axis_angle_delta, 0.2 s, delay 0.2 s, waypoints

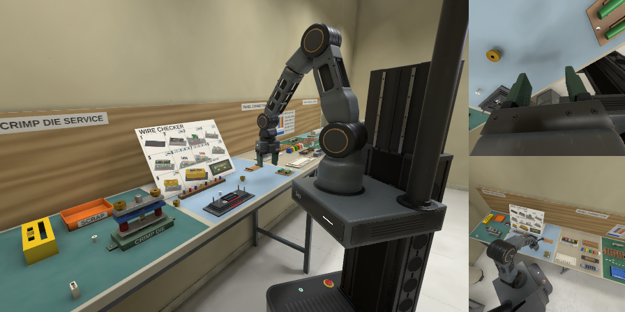R 212 -277 83, 1 0 -100, -99 -10 -1, 61. Base. Camera 539 588 366, -19 -95 -26, -98 21 -3

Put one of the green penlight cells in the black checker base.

position: -6.1 -5.0 -0.1; rotation: -0.03 0.02 1.00 16.5
base: 0.0 0.0 0.0
